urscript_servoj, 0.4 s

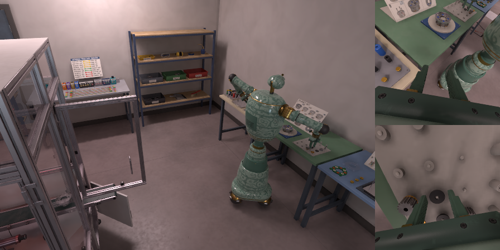R joints 71 58 -99 100 -130 76 -63, 409 -322 881, -1 0 -100, 100 -2 -1, 44. L joints 47 128 -93 115 -28 65 -144, 184 463 1079, 38 -66 -65, -86 -51 0, 40. Torso joints 419. Base. Camera -1528 -1557 2198, 35 80 -49, 92 -40 0
servoj([1.2387, 1.0133, -1.7366, 1.7485, -2.2621, 1.3296, -1.0986]) # right
rq_move(152) # right
servoj([0.8190, 2.2339, -1.6217, 2.0018, -0.4943, 1.1289, -2.5098]) # left
rq_move(162) # left
set_torso([0.419])
set_base([0.000, 0.000, 0.0000])

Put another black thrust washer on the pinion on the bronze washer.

servoj([1.2332, 1.0105, -1.7370, 1.7418, -2.2628, 1.3227, -1.0976]) # right
rq_move(187) # right
set_base([0.000, 0.000, -0.0003])
